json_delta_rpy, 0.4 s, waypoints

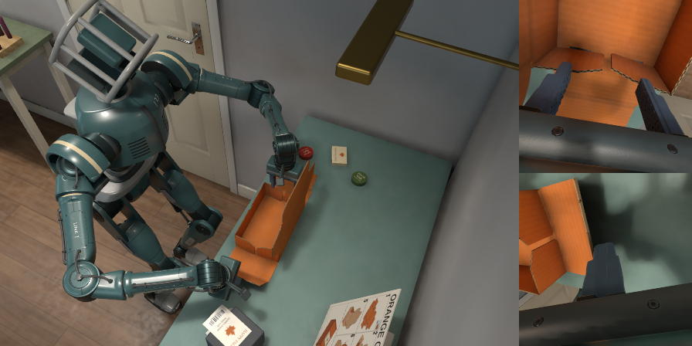R 516 -203 866, 7 43 -90, 9 -90 -42, 0. L 500 158 882, 2 0 -100, -100 -4 -2, 71. Base. Camera 867 -659 2061, -31 55 -78, 89 46 -3

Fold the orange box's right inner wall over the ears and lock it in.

{"right": {"position": {"x": -2.5, "y": 36.6, "z": 41.3}, "rotation": {"roll": 0.6, "pitch": -1.1, "yaw": 0.0}}, "left": {"position": {"x": -1.7, "y": 0.7, "z": -12.6}, "rotation": {"roll": 0.2, "pitch": 0.7, "yaw": 0.0}, "grip": 0.66}, "base": {"forward": 0.1, "left": 0.1, "turn_left": 0.0}}
